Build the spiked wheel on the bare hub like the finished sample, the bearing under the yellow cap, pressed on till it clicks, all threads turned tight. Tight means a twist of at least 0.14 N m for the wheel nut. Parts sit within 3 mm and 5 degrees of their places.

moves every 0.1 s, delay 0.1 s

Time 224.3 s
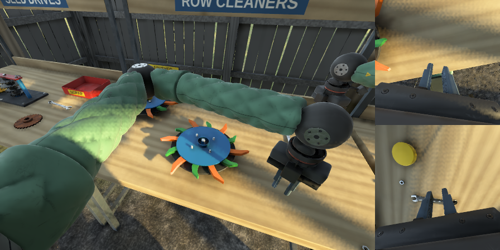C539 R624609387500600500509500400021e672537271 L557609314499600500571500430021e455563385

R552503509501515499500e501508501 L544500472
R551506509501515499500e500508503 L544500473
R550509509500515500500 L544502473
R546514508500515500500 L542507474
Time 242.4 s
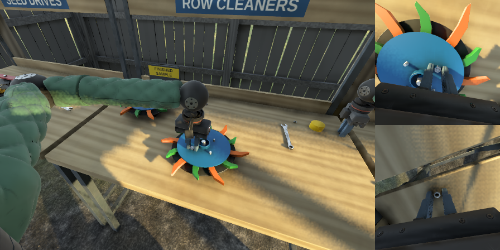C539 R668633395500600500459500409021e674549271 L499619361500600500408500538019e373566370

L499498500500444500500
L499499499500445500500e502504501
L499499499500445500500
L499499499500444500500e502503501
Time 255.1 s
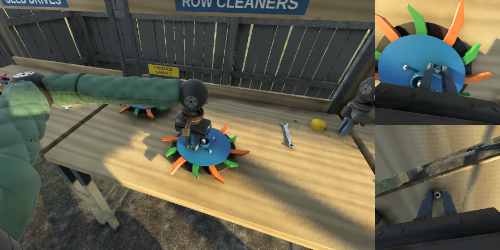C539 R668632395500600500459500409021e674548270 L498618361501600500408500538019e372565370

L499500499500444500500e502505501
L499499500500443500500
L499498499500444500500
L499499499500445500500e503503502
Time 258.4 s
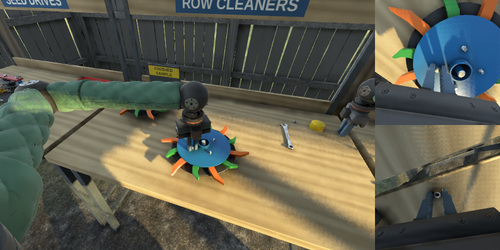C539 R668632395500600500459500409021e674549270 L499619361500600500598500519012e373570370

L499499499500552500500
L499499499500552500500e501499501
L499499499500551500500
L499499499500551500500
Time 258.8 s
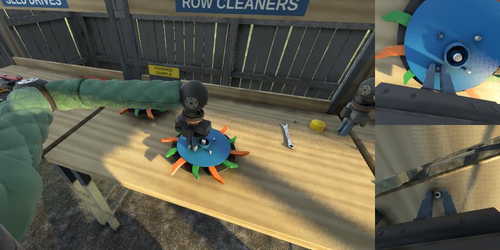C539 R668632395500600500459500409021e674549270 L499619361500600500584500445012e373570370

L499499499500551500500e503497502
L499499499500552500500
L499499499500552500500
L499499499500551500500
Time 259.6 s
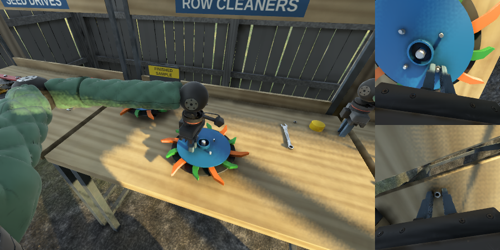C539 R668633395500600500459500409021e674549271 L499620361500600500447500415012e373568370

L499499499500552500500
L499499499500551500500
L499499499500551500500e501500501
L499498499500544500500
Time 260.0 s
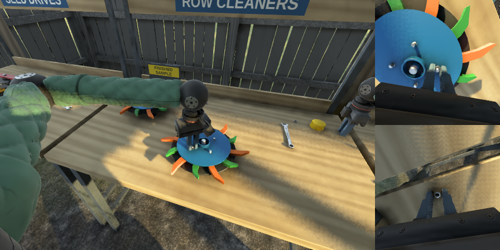C539 R668632395500600500459500409021e674548270 L499618361500600500403500477012e373566370

L499498499500529500500
L499498499500516500500
L499498499500507500500
hold
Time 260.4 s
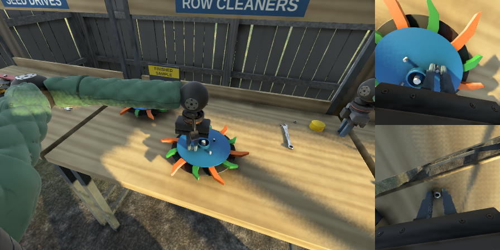C539 R668633395500600500459500409021e674549270 L499620361500600500403500523012e373566370

hold
R499498499500500500479 L499498499500501499510
L499498499500501499509
hold
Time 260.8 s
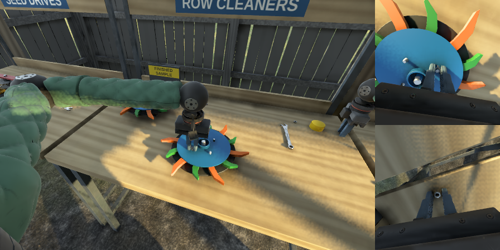C539 R668633395500600500459500409021e674549270 L499620361500600500403500525012e373566370

hold
hold
hold
R498493499 L499495501500499500500
R498484499500499500500 L499488503500497500500
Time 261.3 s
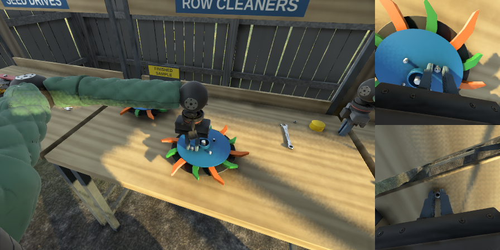C539 R668633395500600500459500409012e674549271 L499619361500600500403500525021e373566370

R491473498500494500500 L502484511500492500500
R478465496500488499500 L505485525500486500500e509492505
R465465495500484499500 L507489536500483500500
R456472493500483500500e496490506 L508494540500481500500
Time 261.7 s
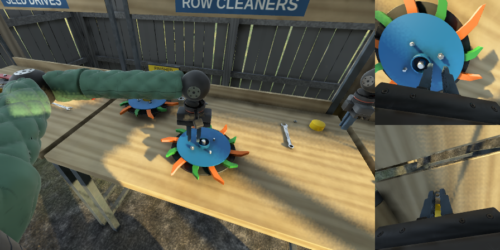C539 R662620394501600500470500404012e675544269 L500613369500600500401500511021e374562371

R450479492500482501500e495489509 L508498541501480500500
R449486491499482500500 L508499540501481500500
R448490491499483500500 L508499540500482500500
R447493491500483501500 L508499540500481500500
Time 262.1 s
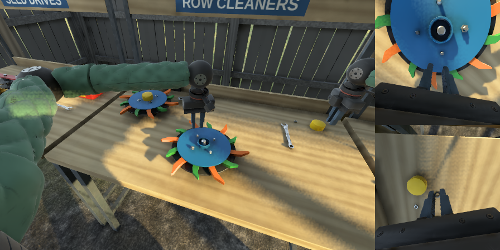C539 R644613391501600500494500400012e674540269 L504612384500600500401500485021e378562373

R446495490500482501500 L509499540501481500500
R446497490500482500500e490497519 L509498541501481499500
R447498491500483500500 L508498540501481499500
R446498491500482500500 L508499539501481500500e523501509
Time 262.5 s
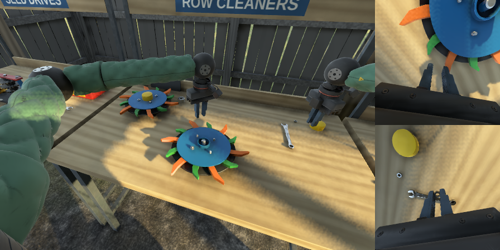C539 R618612387501600500524500403012e672538272 L509612405500600499411500454021e384562376

R446498491500482501500 L509499541501481500500e524500509
R447499491499483501500 L509499540501481500500e525501509
R447499490499482500500 L509499540500481500500e527503509
R448499490500482500500 L509500539500481500500e528502509
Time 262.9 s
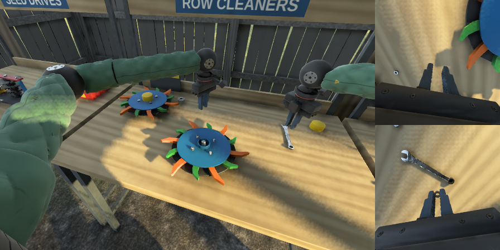C539 R598613384500600500546500411012e668537280 L512613421500600500426500433021e393562379

R448498491500483500500 L509500540501481500500
R446498490500482500500 L509502540501481500500
R446497491500482501500e479501530 L509504539501481500500
R447499491500482501500e477502531 L509508538501481500500
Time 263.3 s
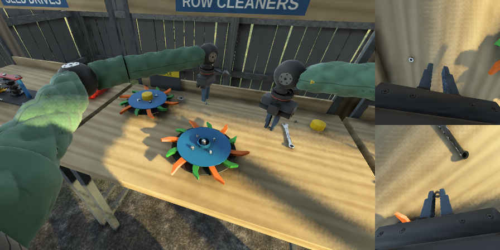C539 R575611380501600500568499427012e661535290 L517613438500600499448499415021e403561382

R446499490500482500500e474500532 L509513537501481500500
R447499490500483500500 L507519533501481500500
R448498491500483500500 L506520525501484500500
R447498491500482501500 L504517514501489500500
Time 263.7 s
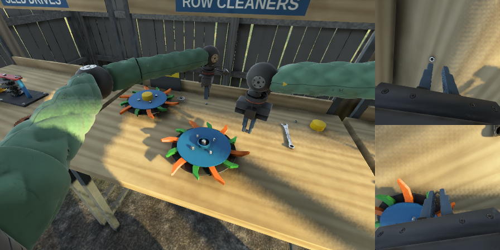C540 R549612376501600500587499450012e651534302 L521621456500600499477499403021e414564384

R448499490500482501500e468504531 L501511505501493500500
R448498490500483500500e467502530 L501504500
R457499492500486500500e472505525
R470501494500489501500e479508518
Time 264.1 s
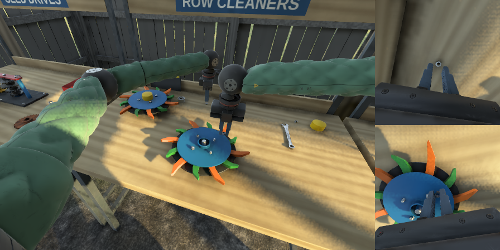C540 R526612372501600500597499475012e638534314 L521625458500600500486500401021e418567384

R484501496500493501500 L501499499
R494501498
hold
hold
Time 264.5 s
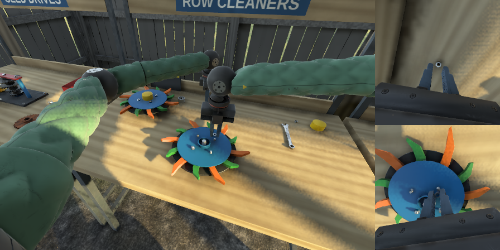C540 R520613371500600500599500483012e632534319 L522625459500600500486500401021e418567384

hold
hold
hold
R502499498 L502498498
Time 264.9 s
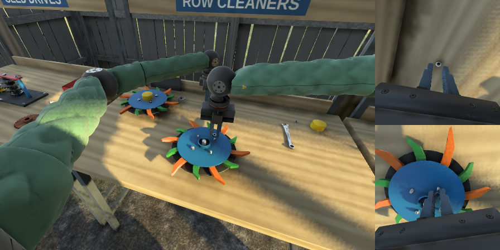C540 R520613371500600500598500483012e632534319 L522625459500600500486500401021e418567384

hold
hold
hold
hold
R501505499 L500503498500499500500
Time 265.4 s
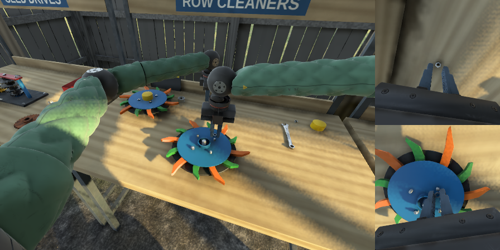C540 R520613371500600500598500483012e633534319 L522625458500600500486500401021e418567384

R502511499 L501508497
R501512499 L501511497
R501508499 L501510498
R500503498501500500500 L500507498e510505501
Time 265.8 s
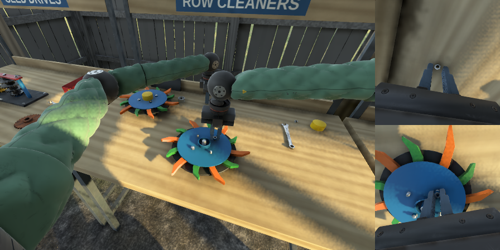C540 R521617371500600499598500483012e633537319 L522629458500600500486500401021e418569384

L500503499
L500501499
hold
L501498499
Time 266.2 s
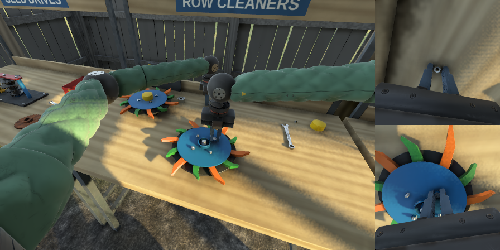C540 R521618371500600500598500483012e633537319 L522632458500600500486500401021e418570384

hold
hold
hold
R500500499500522500500
R500500499500544500500e498501502
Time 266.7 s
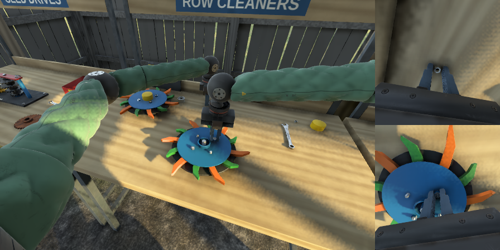C540 R521618371500600500598500483012e633537319 L522632458500600500486500401021e418570384

R500500499500551500500
R500500499500553500500
R500500499500554500500e499499501
R500500499500552500500
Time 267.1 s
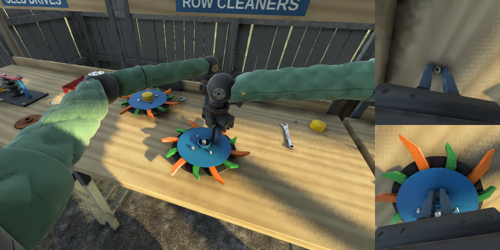C539 R521618371500600500563500422012e632536320 L522632458500600500486500401021e418570384

R500500499501552500500
R500500499501553500500e496498502
R500500499500553500500
R500500499500553500500
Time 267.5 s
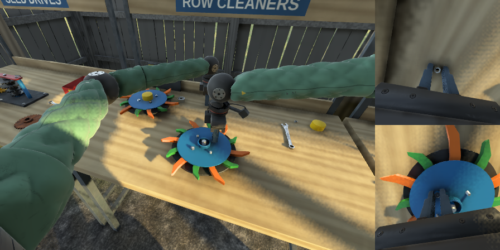C539 R521618371500600500480500402012e631533320 L522632458500600500486500401021e418570384

R500500499501552500500e496496502
R500500499501553500500
R500500499500551500500
R500500499500552500500e496497502
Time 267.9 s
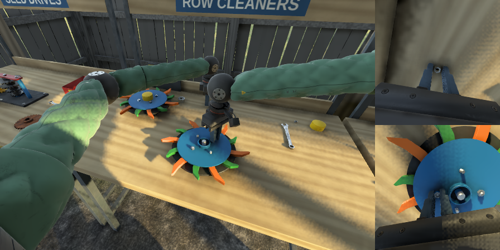C539 R521618371500600500417500444012e630529319 L522632458500600500486500401021e418570384

R500500499501553500500
R500500500501552500500
R501500500500552500500e496497502
R501500500500552500500
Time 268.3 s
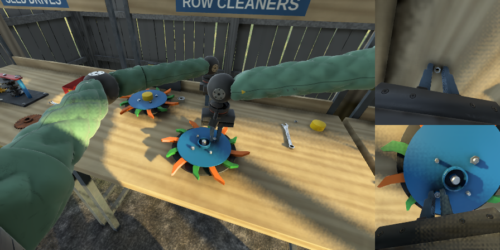C539 R521618371500600500402500520012e629526319 L522632458500600500486500401021e418570384

R501500500500553500500
R501500499500552500500e494495502
R501500499500553500500
R501500499500550499500
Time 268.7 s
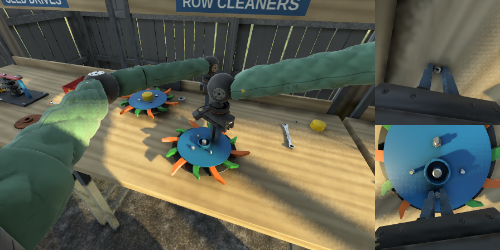C539 R521618371500600500444500583012e628521319 L522632458500600500486500401021e419570384

R501500499500538499500
R501500499500523500510
R501500499500511500507
hold
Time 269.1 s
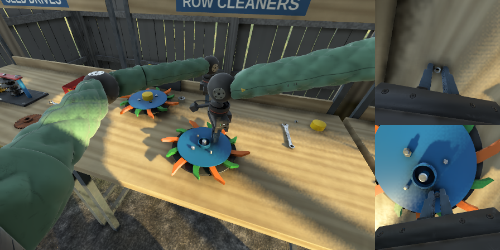C539 R521618371500600500490500599014e627518319 L522632458500600500486500401021e419570384

hold
R500498499501496500500
R500498498501477500500
R500498498500456500500e502514504
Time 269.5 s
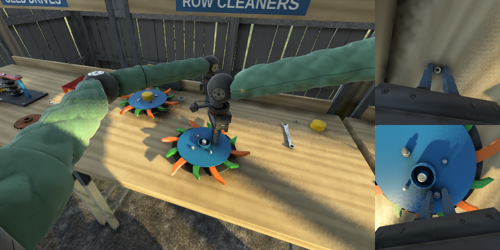C540 R521618371500600500489500599019e626518318 L522632458500600500486500401021e418570384

R501499499500446500500
R501499499500444500500
R501499499500444500500e503517503
R500498499500445500500
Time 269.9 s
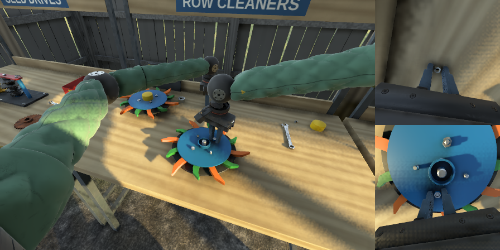C540 R521619371500600500425500566019e628523319 L522632458500600500486500401021e418570384

R500499498500445500500
R500499498500444500500e502515503
R501498499500445500500
R501498499500444500500
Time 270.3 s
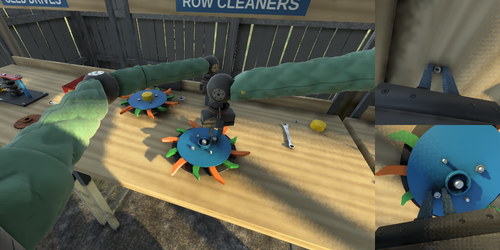C540 R521618371501600500402501478019e630527319 L522632458500600500486500401021e418570384

R501499499500445501500e502514502
R500499499500445501500
R500499499500445500500
R500499498500445500500e500513503
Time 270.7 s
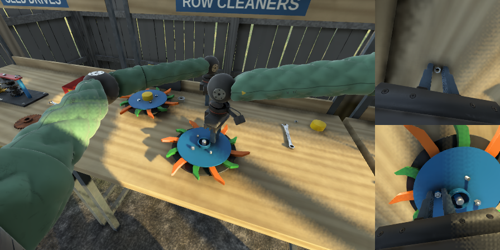C540 R521618371500600500442500418019e631531319 L522632458500600500486500401021e418570384

R500499499500445500500
R500498499500444500500
R501499498500444500500e500510502
R501498498500444500500
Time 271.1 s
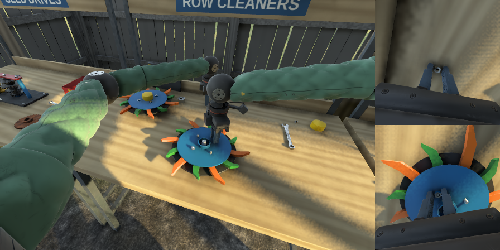C540 R521618371501600500532500405019e632534320 L522632458500600500486500401021e418570384

R500498499500446500500
R500499499500445501500e500512502
R501499499500444501500
R501499499500444500500
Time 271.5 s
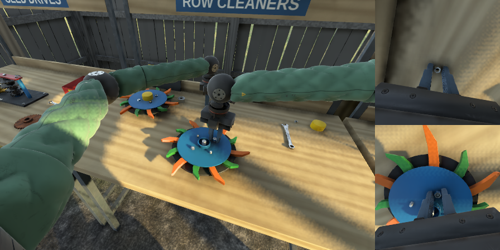C540 R521618371500600500591500459019e632537319 L522632458500600500486500401021e418570384

R500499499500445500500e498509503
R500498499500449500500
R501498498500468500500
R501499498500489500500
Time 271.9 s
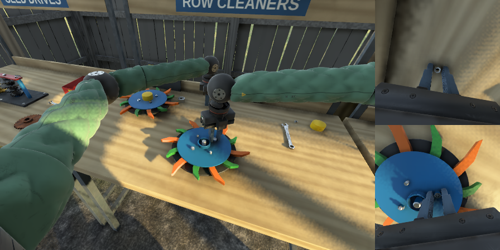C540 R521618371500600500594500534019e633539319 L522632458500600500486500401021e418570384

hold
hold
R500499499501500500481
hold
R501498498500500500500
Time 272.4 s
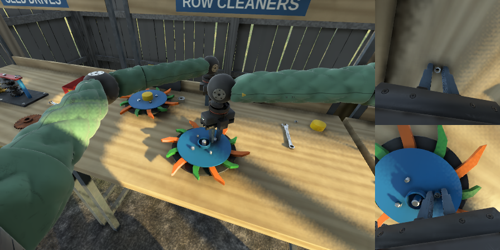C540 R521618371500600500593500538019e633539319 L522632458500600500486500401021e418570384

R501498498
hold
hold
R501498499500512500500
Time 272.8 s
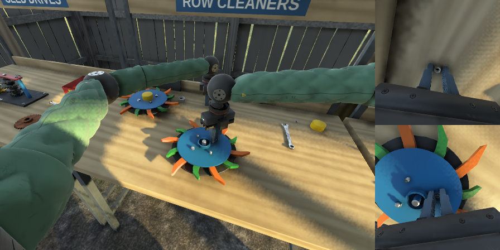C540 R521619371500600500592500538012e633539319 L522632458500600500486500401021e418570384

R501498499500534500500
R501498499500549500500e497499502
R500498499500554500500
R500498499500554500500
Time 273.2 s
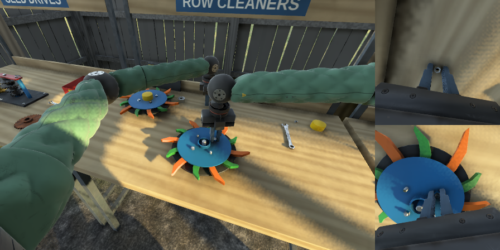C540 R521619371500600500600500496012e633538319 L522632458500600500486500401021e418570384

R500498499500554500500e497499502
R500498499500553500500
R500498499500553500500
R500498499500555500500e496497502
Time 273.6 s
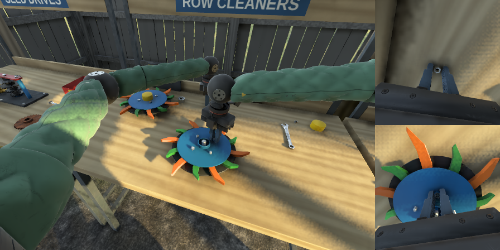C540 R521619371500600500566500425012e632536319 L522632458500600500486500401021e418570384

R500498499500553500500
R500498499500554500500
R500498499500554500500e497498502
R500498499500554500500
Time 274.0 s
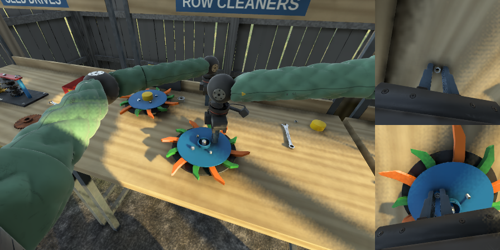C540 R521619371500600500490500401012e632533319 L522632458500600500486500401021e418570384

R500498499500554500500
R500498499501553500500e496498502
R500498500501554500500
R500498500500554500500e495495502
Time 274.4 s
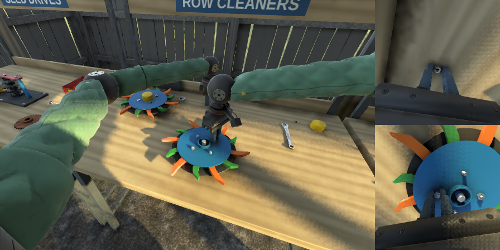C540 R520619371500600500421500439012e631530319 L522632458500600500486500401021e418570384

R500498500500555500500
R500498500500554500500
R500498500501553500500
R500498500501554500500e495494502
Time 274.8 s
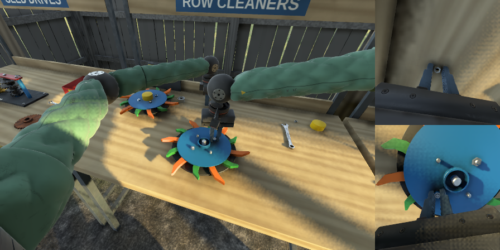C539 R520619371500600500401500516012e629526319 L522632458500600500486500401021e418570384

R500498500500554500500
R500498500500553500500
R500498500501554500500e493493502
R500498500501545500500
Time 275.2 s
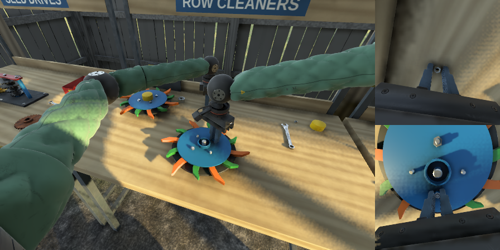C539 R520619371500600500444500583012e628522319 L522632458500600500486500401021e418570384

R500498500500530500500
R501498500500516500510
R501498500501506500507
hold
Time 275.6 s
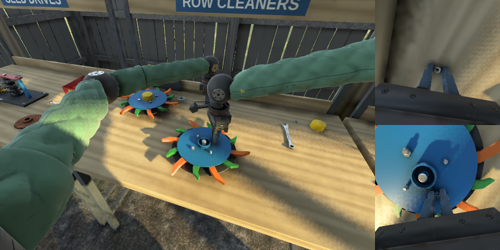C539 R521619371500600500488500599012e626519319 L522632458500600500486500401021e418570384

hold
R500498498500487500500
R500498498500465500500
R501499498500450500500e502517504
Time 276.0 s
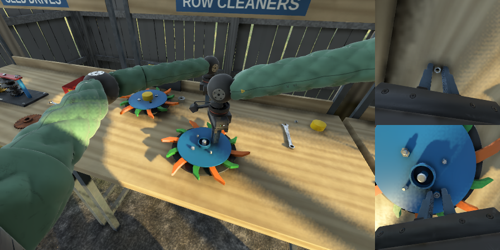C540 R521618371500600500483500599019e627519319 L522632458500600500486500401021e418570384

R501499498500446500500
R500499499500444500500
R500499499500444500500e503515503
R500499499500445500500
